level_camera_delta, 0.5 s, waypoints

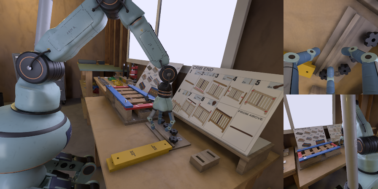R 113 307 546, 0 100 0, 91 0 41, 56, tips 0 -36 146, 31 18 146, -31 17 146. Base. Camera 340, 2 28 96, 100 -8 0

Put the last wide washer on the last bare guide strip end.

R516479494500508500471t500517500i486493500m514492500 B500500500
